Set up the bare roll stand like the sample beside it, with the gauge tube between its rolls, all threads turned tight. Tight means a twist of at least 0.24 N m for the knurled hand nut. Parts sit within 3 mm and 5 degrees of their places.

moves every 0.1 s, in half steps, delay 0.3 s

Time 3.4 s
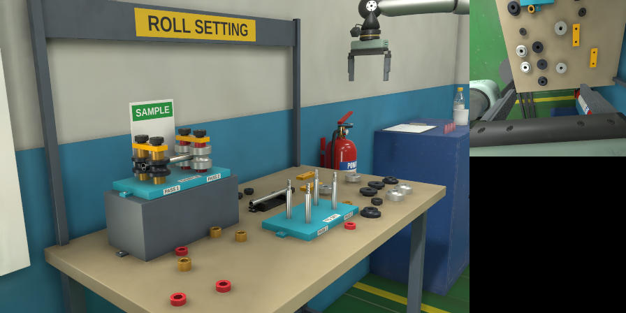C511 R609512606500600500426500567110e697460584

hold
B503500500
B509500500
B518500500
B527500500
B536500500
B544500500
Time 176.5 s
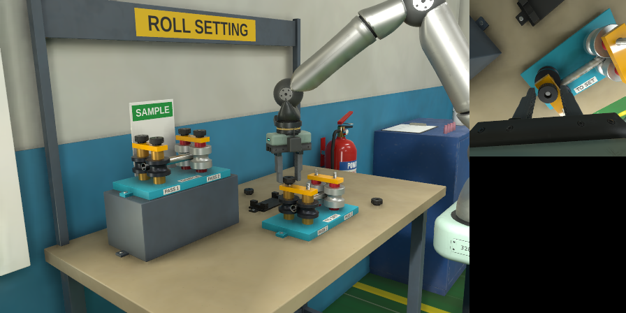C511 R532574523500600501587500549042e605466501

R500500500502382499500
R499502498499384498500
R501500502499384498500
R501500502500384500500e510504527
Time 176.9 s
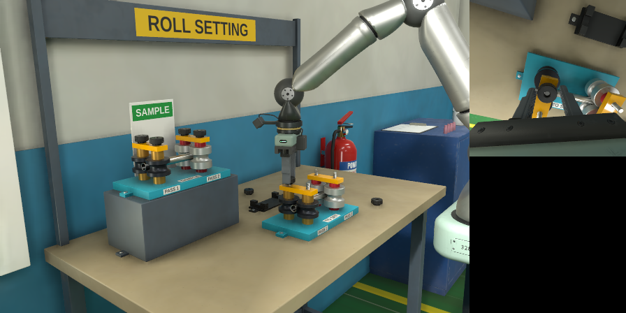C511 R532574523500600501526499596042e606466505

R500500500500384500500
R500500500502384499500
R499500498502382499500
R502500499499382498500e509508532
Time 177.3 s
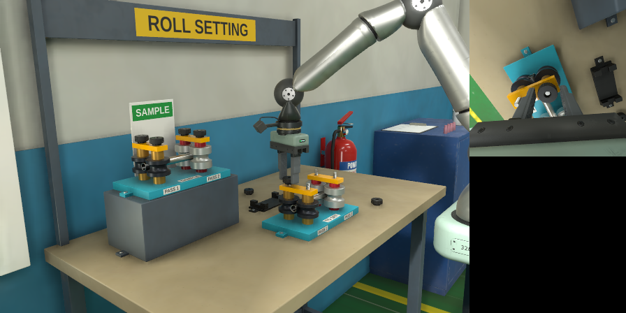C511 R532574523500600500433500574042e608467511

R501500502499384498500
R500500500500384500500
R499500498500392500500
R500500500500434500500
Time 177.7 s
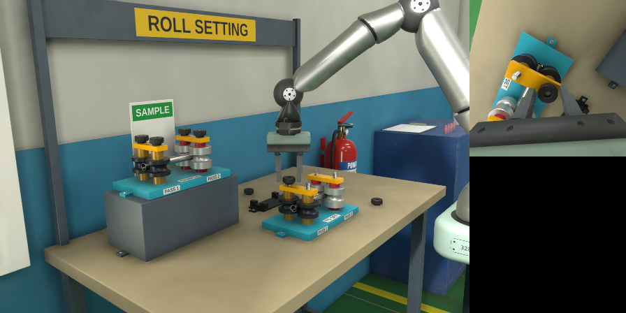C511 R532574523500600501400500493042e610469517

R500500500500478500500
hold
hold
R500500500500504500460
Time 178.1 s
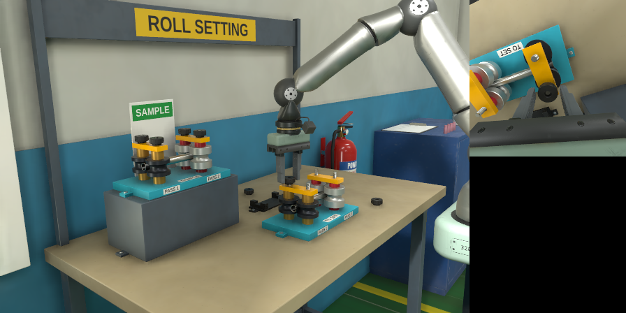C511 R532574523500600501417500444042e611470521

R500500500500514500460
R500500500500554500460
R500500500500596500490e494494480
R500500500501612502490
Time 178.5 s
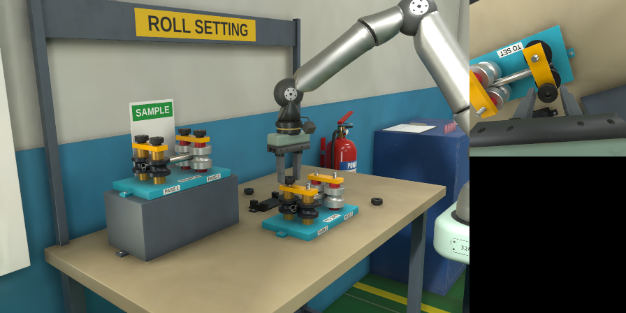C511 R532574523500600501416500446033e610470521

R500500500501616502490
R500500500498618501500
R500500500499618503500
R500500500501616502500
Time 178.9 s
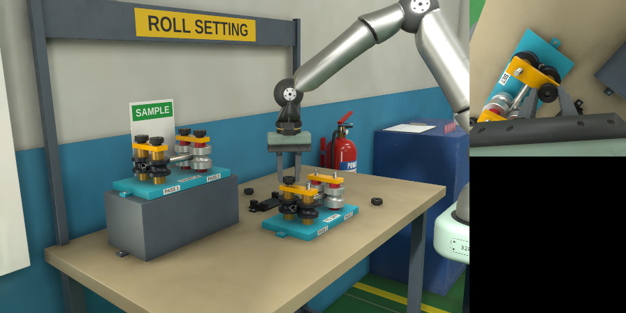C511 R532574523500600501403500525033e609468515

R500500500500616500500e494496480
R500500500500618500500
R500500500501618502500
R500500500501616502500
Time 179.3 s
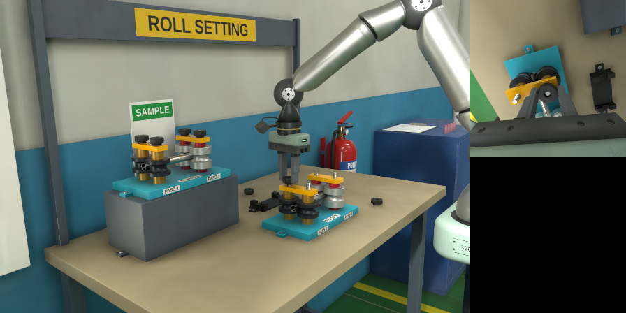C511 R532574523500600500459500591033e607467509

R500500500500616500500
R500500500500616500500
R500500500500616500500e495500484
R500500500500618500500
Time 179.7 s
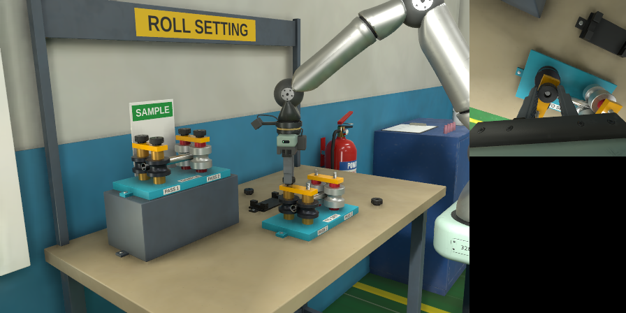C511 R532574523500600500546500589033e606466503

R500500500501618502500
R500500500501618502500
R500500500500616500500
R500500500501616502500
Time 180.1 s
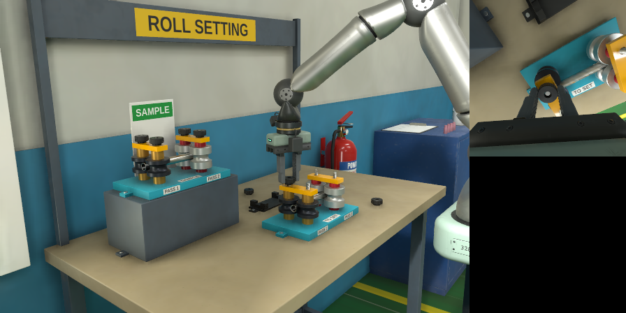C511 R532574523500600501598500519033e604466499

R500500500501616502500e495500484
R500500500499616503500
R500500500501608502510
R500500500500568500509
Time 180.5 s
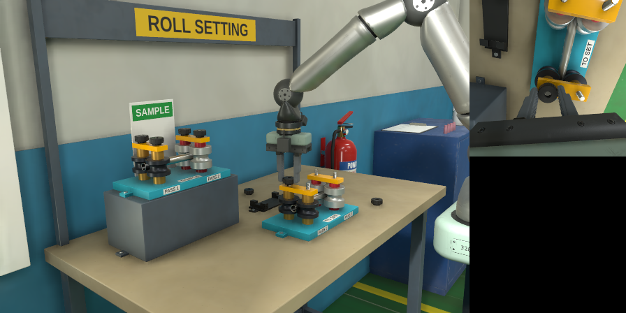C511 R532574523500600501583500444033e603466495

hold
R501500502501504502500
R500500500501492502500
R500500500500450500500
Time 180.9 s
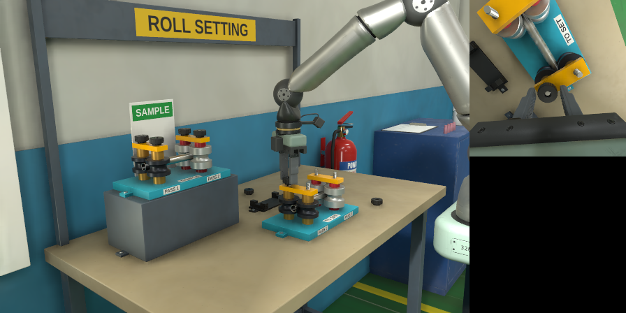C511 R532574523500600500534500406042e602467492

R498500501502404499500
R498500501502386499500
R500500500499384498500e508498528
R500500500499384498500
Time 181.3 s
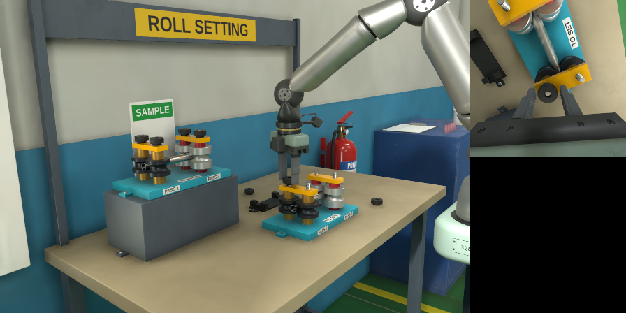C511 R532574523500600501557501418042e602466493

R501500502500384500500
R502500499500382500500
R500500500499382498500
R500500500499384498500
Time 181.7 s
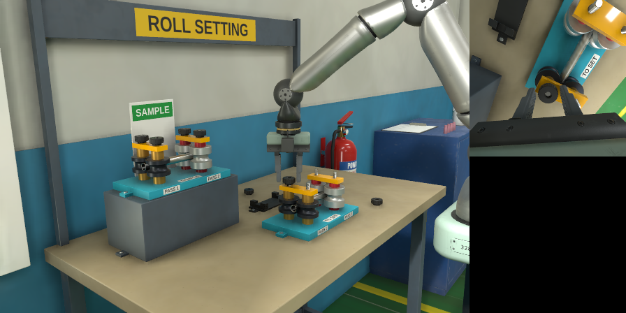C511 R532574523500600501600500504042e604466499

R500500500500384500500e509502525
R500500500500384500500
R500500500500384500500
R500500500502382499500
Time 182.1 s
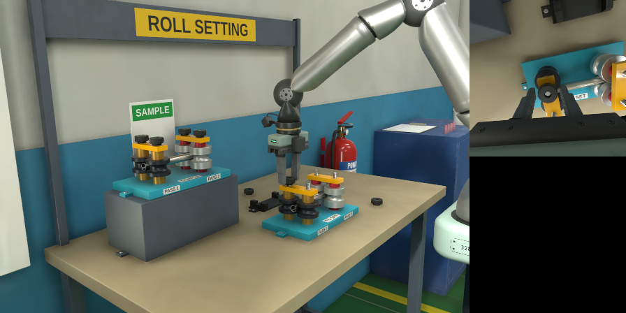C511 R532574523500600500559500581042e606466503

R500500500502384499500
R500502500500384500500e507504529
R500500500500384500500
R501500502500384500500
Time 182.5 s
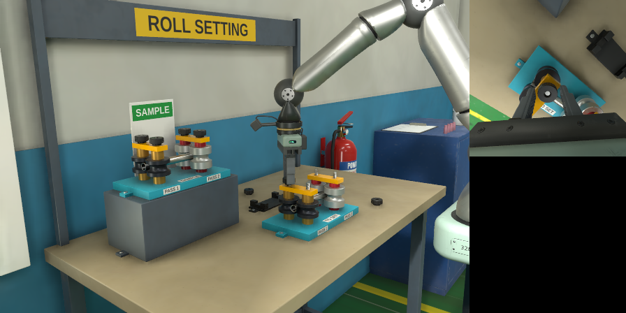C511 R532574523500600501474499597042e607467507

R500500500501382497500
R500500500501382497500e508510531
R500500500500384500500
R500500500500384500500
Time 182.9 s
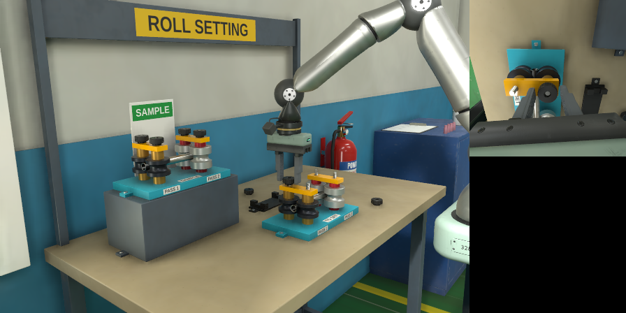C511 R532574523500600501408500540042e608468514

R500500500500392500500
R500500500500434500500
R500500500500478500500
hold
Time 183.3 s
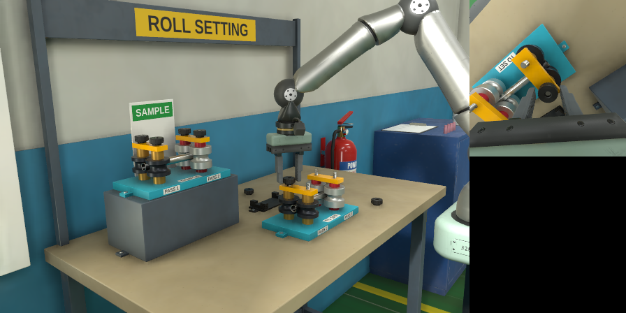C511 R532574523500600501411500455042e610470520

hold
R500500500500504500460
R500500500500514500460
R500500500500554500467
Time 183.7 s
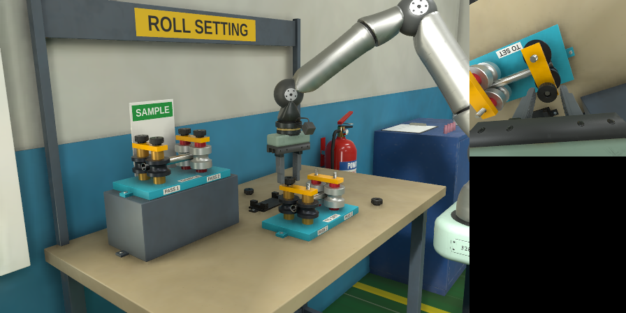C511 R532574523500600501415500447042e610470521

R500500500500594500500e494492480
R500500500500614500500
R500500500498616501500
R500500500499616503500
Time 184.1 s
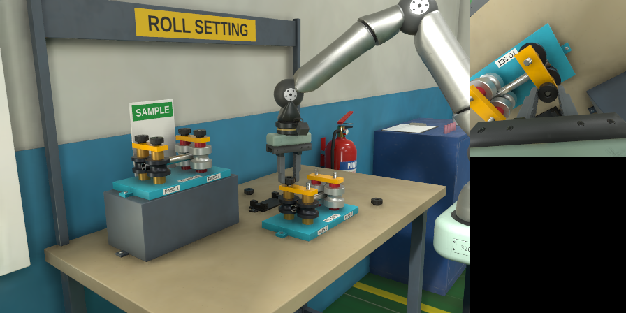C511 R532574523500600501401500484033e610469518

R500500500501618502500
R500500500500618500500
R500500500501616502500e494498480
R500500500501616502500
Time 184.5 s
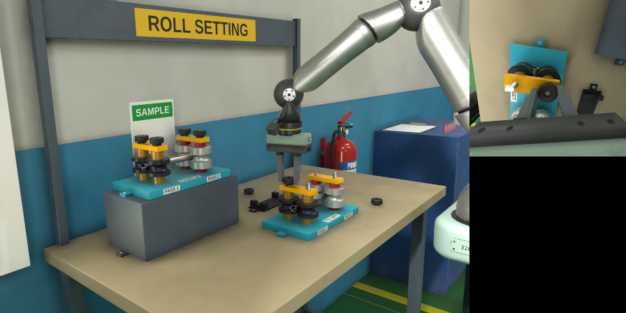C511 R532574523500600500426500567033e608467511

R498500501500618500500
R498500501500616500500
R498500501501616502500
R498500501501618502500
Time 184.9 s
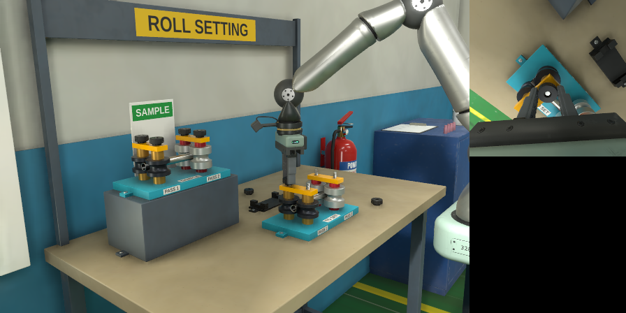C511 R532574523500600500506500600033e606467506

R498500501501618502500
R498500501501616502500e495498484
R498500501501616502500
R498500501501618502500
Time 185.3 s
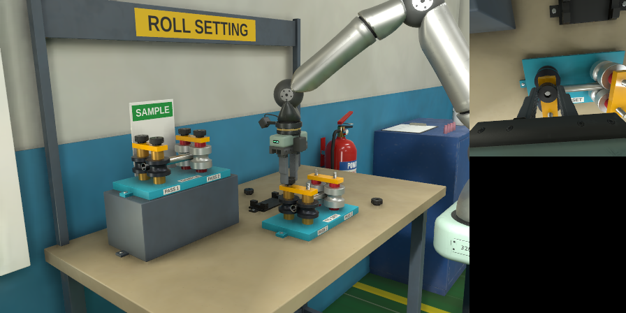C511 R532575523500600500582500557033e605466501

R498500501501618502500
R499500503501616502500
R501500502501616502500
R501500502501616502500e496500483
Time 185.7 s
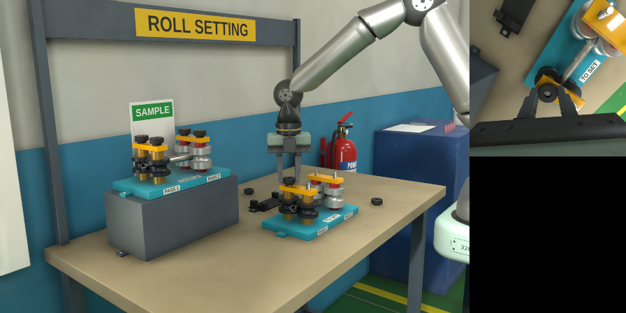C511 R532575523500600500596500472033e603466497

R501500502501608502510
R501500502501568502509
R500500500501524502500
hold
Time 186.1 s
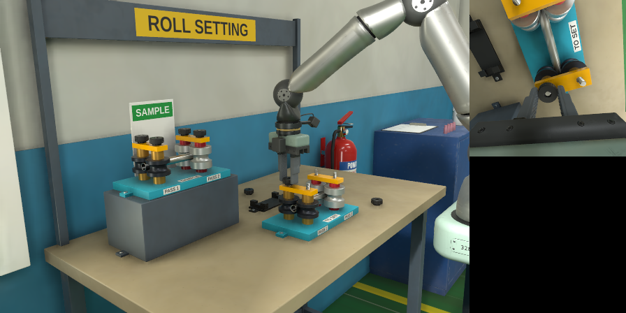C511 R532575523500600500541500409037e602467492

R500500500500490500500
R500500500502450499500
R500500500502406499500
R500500500500386500500
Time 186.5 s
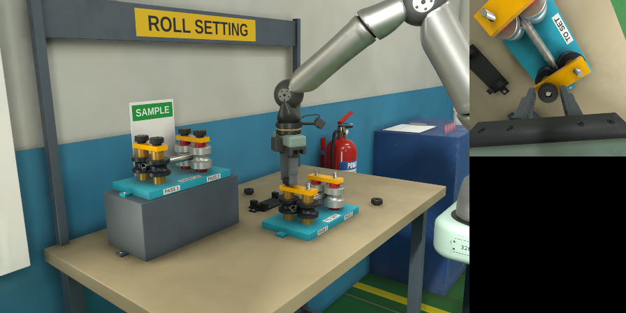C511 R532575523500600500533500406042e602466492

R500500500499384498500
R500500500499384498500e508500528
R500500500500384500500
R501500502500384500500
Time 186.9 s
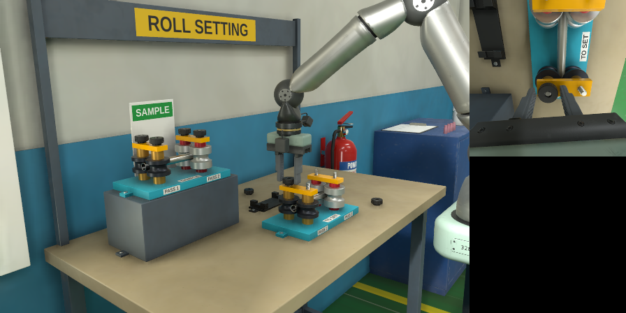C511 R532575523500600501586501448042e603466494

R499500498500382500500
R500500500499382498500
R500500500501384497500
R500500500502384499500e509502525
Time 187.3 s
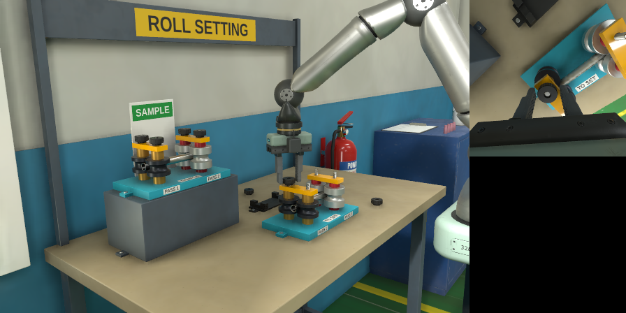C511 R532575523499600501589500545042e605466501

R500500500500382500500
R501500502500384500500
R500500500500384500500
R500500500499384498500
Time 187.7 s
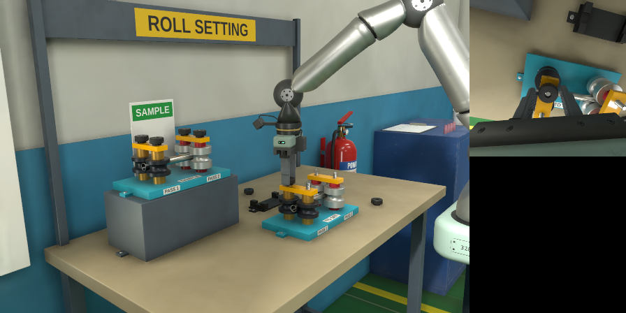C511 R532575523500600501521499598042e606466506

R500500500501384497500
R499500498500384500500e509506530
R500500500500382500500
R501502502500384500500
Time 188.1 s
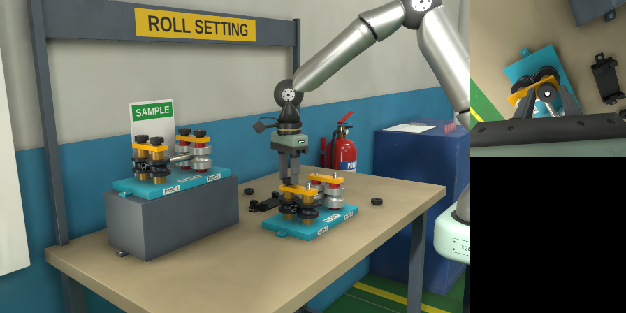C511 R532575523500600501437500578042e607467510

R499500498500384500500
R500500500500384500500
R501500502500392500500e508510535
R500500500500432500500
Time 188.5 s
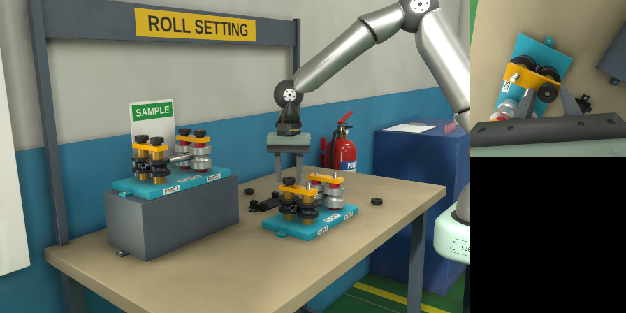C511 R532575523500600501400500499042e609469517

R500500500500476500500
hold
hold
R500500500500504500460
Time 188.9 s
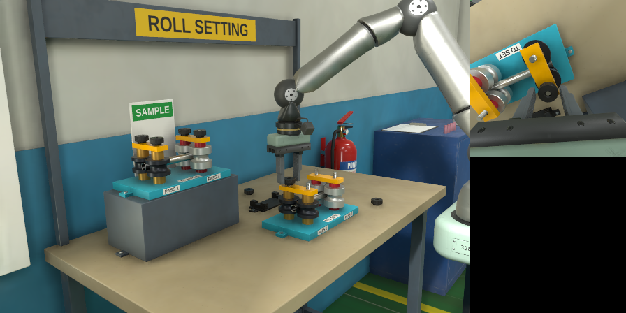C511 R532575523500600500414500448042e610470522

R500500500500514500460
R500500500500554500466
R500500500500596500500
R500500500500614500500
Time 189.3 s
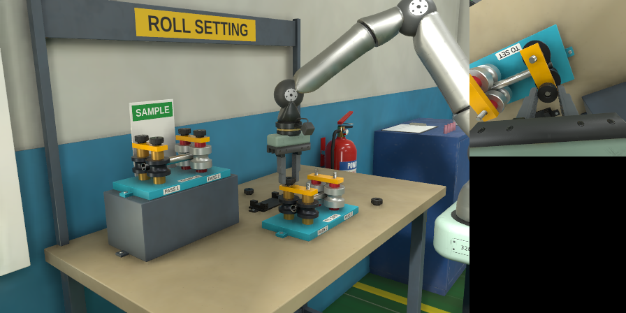C511 R532575523500600500412500452032e610470521

R500500500500616500500
R500500500500616500500
R500500500500616500500e493496478
R500500500501616502500
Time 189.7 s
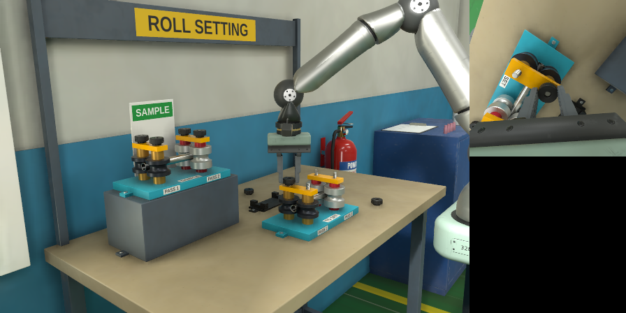C511 R532575523500600500405500530032e609468514

R500500500501616502500
R500500500501616502500
R500500500501616502500
R500500500501616502500e495498482
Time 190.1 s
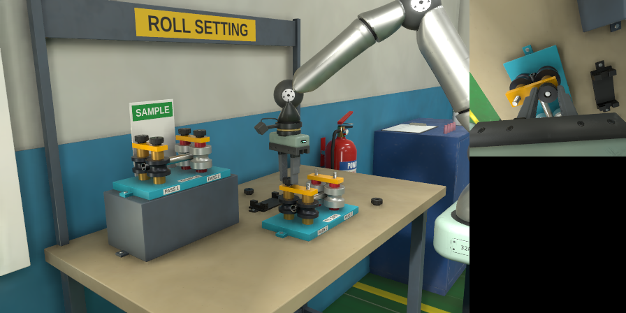C511 R532575523500600500464500593032e607467509

R500500500501616502500
R500500500500616500500
R500500500500618500500
R500500500501618502500
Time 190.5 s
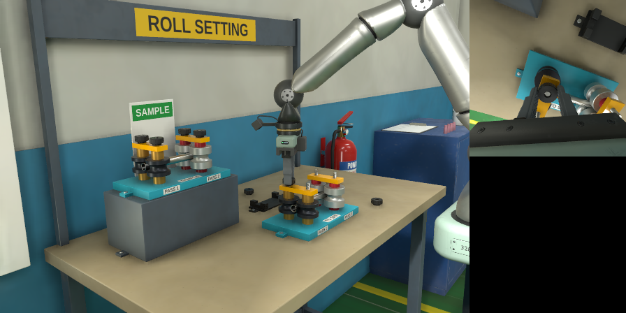C511 R532575523500600501549500587032e606466504

R500500500501616502500
R500500500501616502500
R500500500501616502500e496500486
R500500500499616503500
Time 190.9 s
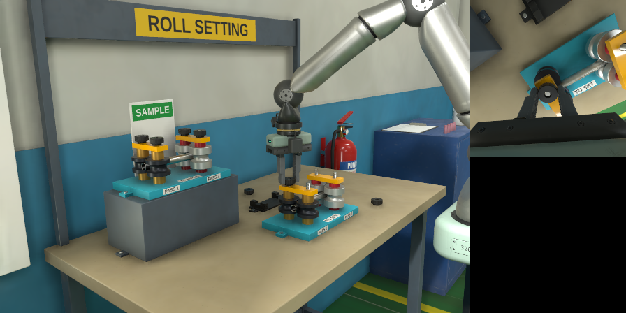C511 R532575523500600501599500515032e604466498

R500500500499616503500
R500500500501616502500
R500500500501608502510
R500500500501566502500
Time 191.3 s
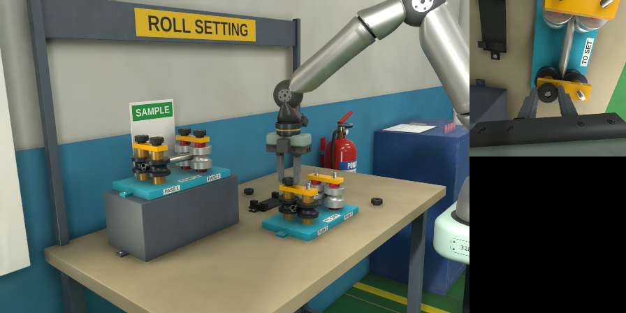C511 R532575523500600500574500433032e602466495

R501500502503522501500
hold
R500500500500492500500
R500500500500450500500
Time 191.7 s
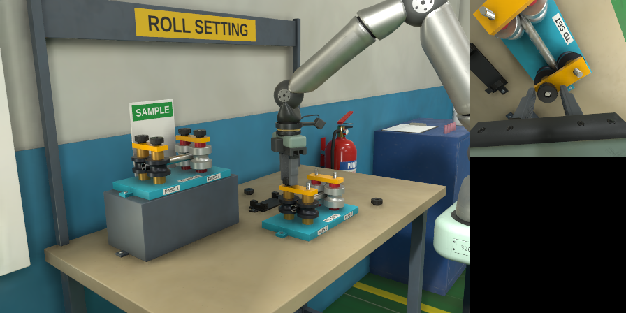C511 R532575523500600501530501405042e602467491

R498500501500406500500
R500500500499386498500e508498528
R500500500499382498500
R500500500500382500500
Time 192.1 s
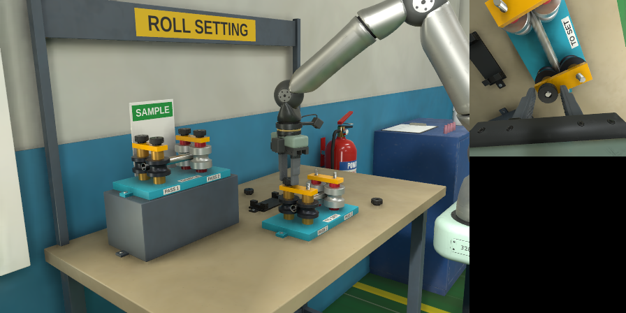C511 R532575523500600501563501422042e602466493

R499500498500384500500
R500500500500384500500
R500500500500384500500
R500500500502382499500e509500525
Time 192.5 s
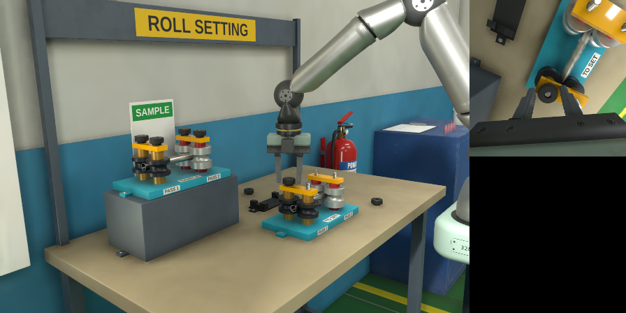C511 R532575523500600501600500490042e604466497

R500500500502382499500
R501500502499384498500
R500500500499384498500
R500500500500384500500
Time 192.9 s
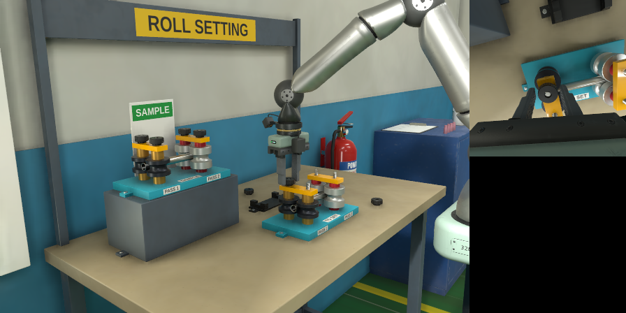C511 R532575523499600501561500579042e606466503

R500500500500384500500
R500500500502384499500e508504528
R500500500502382499500
R500500500500384500500
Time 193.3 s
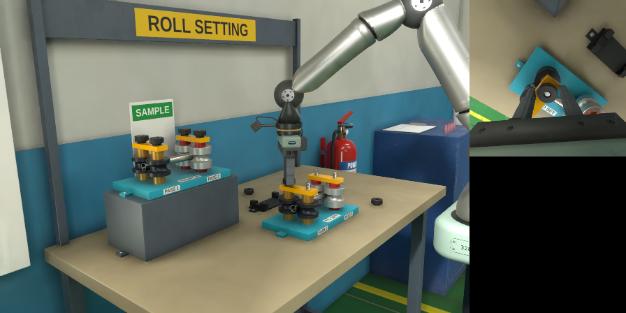C511 R532575523500600500477500597042e607467508

R500500500499384498500
R500500500499382498500
R500500500500384500500
R500500500500384500500e510510534
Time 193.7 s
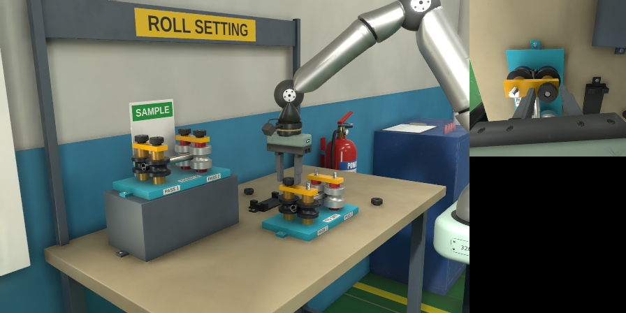C511 R532575523500600500409500543042e608468514

R500500500500390500500
R499500503500434500500
R500500500500478500500
hold
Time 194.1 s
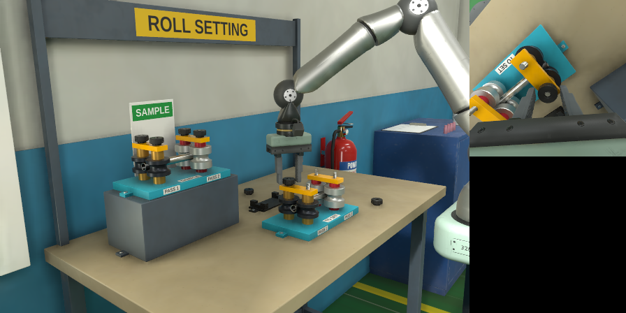C511 R532575523500600500409500458042e610470521

hold
R502500499500504500460
R500500500500514500460
R500500500500554500468
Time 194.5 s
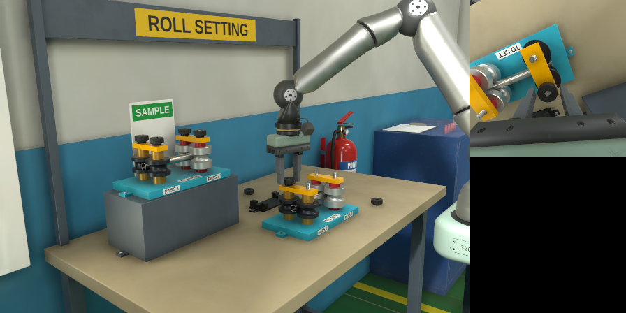C511 R532575523500600500414500449042e610470521

R500500500500596500500
R500500500500612500500
R500500500500616500500e493492474
R500500500501616502500
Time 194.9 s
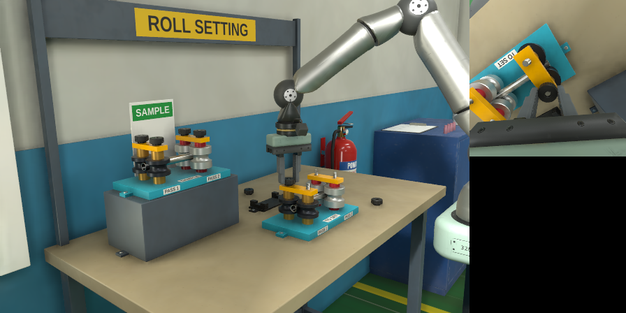C511 R532575523500600500401500487032e609469518

R500500500501616502500
R500500500501616502500
R500500500501616502500
R498500501501616502500e494498480
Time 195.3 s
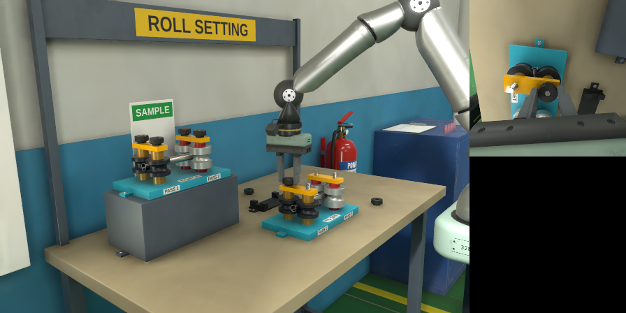C511 R532575523500600500427500569032e608467511

R498500501501616502500
R498500501501616502500
R498500501501616502500
R498500501501616502500
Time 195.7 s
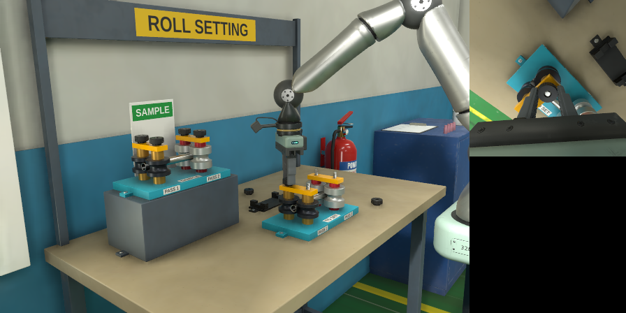C511 R532575523500600500497500600032e607467508

R498500501503616501500
R498500501503616501500e494500483
R499500503501616502500
R499500503501616502500
